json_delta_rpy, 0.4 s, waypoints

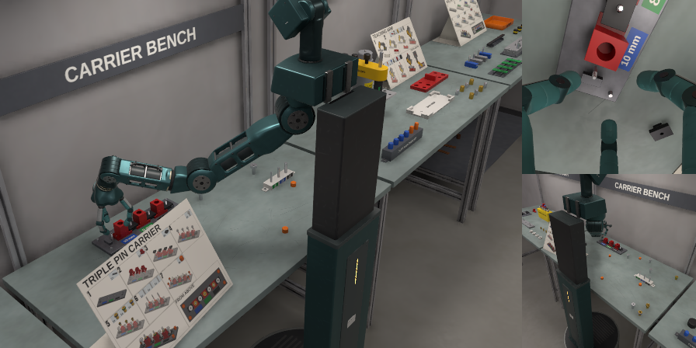R 499 405 87, -4 0 -100, -99 11 3, 63, tips 0 -40 153, 34 20 153, -34 20 152. Base. Camera -856 1192 1174, 57 -64 -52, -75 -66 -1

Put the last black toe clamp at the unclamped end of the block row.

{"arm": {"position": {"x": -32.6, "y": 16.8, "z": 1.5}, "rotation": {"roll": 1.7, "pitch": -0.8, "yaw": -42.0}, "grip": 0.43, "thumb": {"thumb_x": 0.0, "thumb_y": -0.4, "thumb_z": -0.1}, "index": {"index_x": 0.2, "index_y": 0.1, "index_z": 0.1}, "middle": {"middle_x": -0.3, "middle_y": -0.4, "middle_z": -0.1}}}
